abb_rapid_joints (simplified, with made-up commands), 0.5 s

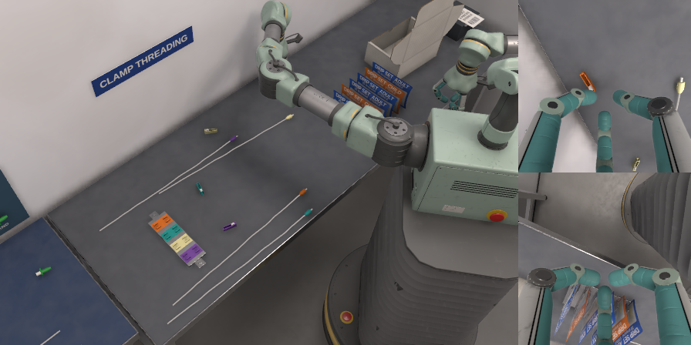R joints 99 14 -88 115 -118 109 108, 384 11 160, 5 2 -100, -75 66 -2, 12, tips 0 -15 132, 12 7 132, -12 7 132. L joints 86 64 -86 62 -127 109 -153, 505 575 81, 0 0 -100, -43 -90 0, 25, tips 0 21 147, 18 -10 147, -18 -10 147. Torso joints 261. Base. Camera -857 420 1368, 59 8 -81, 16 -99 2
T_ROB_R: MoveAbsJ [99.2,13.6,-87.9,115.4,-118.1,108.9,108.2], v10, fine, tool0;
T_ROB_R: g_MoveTo 12.4;
T_ROB_R: Set_thumb [0.0,-14.6,132.5];
T_ROB_R: Set_index [12.2,7.0,132.4];
T_ROB_R: Set_middle [-12.2,6.9,132.4];
T_ROB_L: MoveAbsJ [85.9,64.3,-85.6,62.4,-127.2,109.1,-152.6], v10, fine, tool0;
T_ROB_L: g_MoveTo 25.1;
T_ROB_L: Set_thumb [0.0,20.8,146.9];
T_ROB_L: Set_index [17.6,-10.4,146.8];
T_ROB_L: Set_middle [-17.6,-10.4,146.8];
Set_torso [260.8];
Set_base [0.0,0.0,0.0];

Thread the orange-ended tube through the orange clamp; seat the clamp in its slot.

T_ROB_R: g_MoveTo 12.9;
T_ROB_R: Set_thumb [0.0,-14.0,132.6];
T_ROB_R: Set_index [13.3,7.0,132.5];
T_ROB_R: Set_middle [-13.3,7.1,132.5];
T_ROB_L: MoveAbsJ [80.2,57.5,-84.2,46.1,-123.5,101.2,-158.9], v150, fine, tool0;
T_ROB_L: g_MoveTo 25.4;
T_ROB_L: Set_index [17.9,-10.6,146.9];
T_ROB_L: Set_middle [-17.9,-10.6,146.9];
